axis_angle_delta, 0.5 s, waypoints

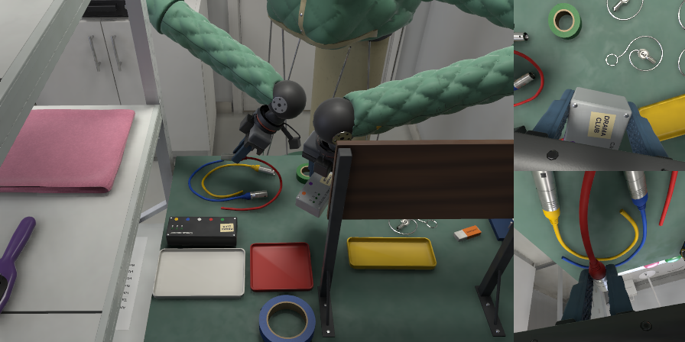R 598 272 85, 41 -39 -82, 72 69 4, 18. L 535 513 139, -17 -16 -97, -28 95 -11, 60. Camera 1157 1018 924, -46 -55 -69, -76 65 -1

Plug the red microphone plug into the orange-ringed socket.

right position: -5.4 2.4 6.9; rotation: 0.33 -0.17 0.93 33.9; gripper: 0.0
left position: 1.0 -5.7 3.5; rotation: -0.27 0.33 -0.91 29.4; gripper: 5.0
